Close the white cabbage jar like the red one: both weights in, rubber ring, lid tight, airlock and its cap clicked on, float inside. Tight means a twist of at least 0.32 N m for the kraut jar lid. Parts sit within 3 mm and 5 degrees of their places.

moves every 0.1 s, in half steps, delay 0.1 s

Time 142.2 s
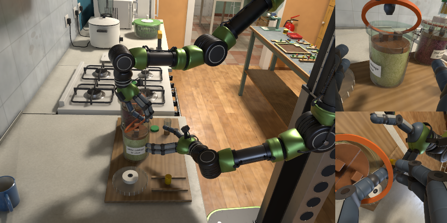C531 R488636466558578477565438455009t500487646i512514646m488513647e547582506 L501656463410509542542498591125t500572645i512430647m488429647e623614425

Rt500506500i500495500m500495500
Rt500505500i500495500m500495500
Rt500500499i500495500m500498500
Rt500506497i500497498m500496498
Rt500513493i500491495m500490495
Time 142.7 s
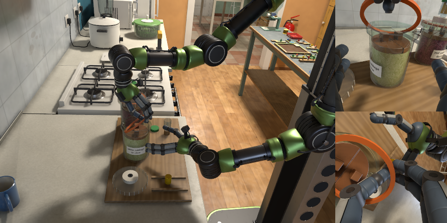C531 R489636465558578477565438455001t500492646i512510648m488510648e547582505 L501656463410509542542498591125t500572645i512430647m488429647e623614425

Rt500520489i500485492m500484492
Rt500520489i500484492m500483492
hold
Rt500516491i500487494
hold
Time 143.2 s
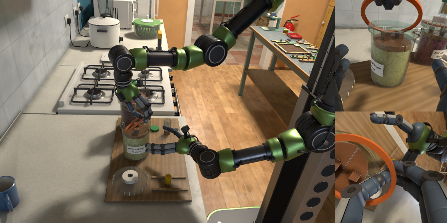C531 R488636466558578477564438455000t500497643i512506645m488506645e547582505 L501656463410509542542498591125t500572645i512430647m488429647e623614425

hold
hold
hold
hold
hold
